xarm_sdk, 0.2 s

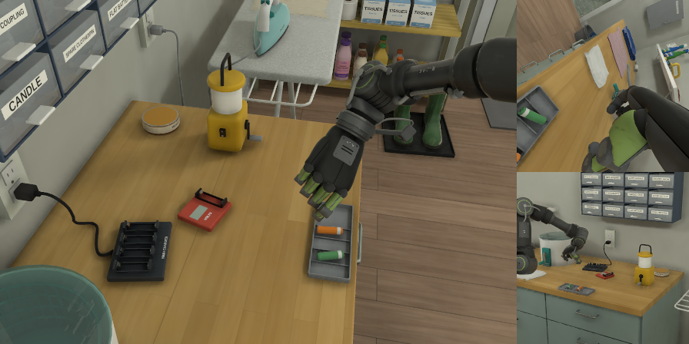R 405 -251 140, 42 -11 -90, 32 95 3, 36, tips 18 15 101, 18 84 100, 6 50 70, -12 47 63, -26 44 58. Camera 543 322 704, -5 -76 -65, -100 6 1
arm.set_servo_cartesian([405.2, -251.4, 139.6, 177.9, 25.8, 160.6])
arm.set_gripper_position(362)
arm.move_thumb(17.8, 15.5, 100.9)
arm.move_index(18.2, 84.3, 100.0)
arm.move_middle(6.5, 50.1, 70.3)
arm.move_ring(-12.4, 46.5, 63.4)
arm.move_little(-26.0, 44.0, 58.2)

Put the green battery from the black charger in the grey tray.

finish()
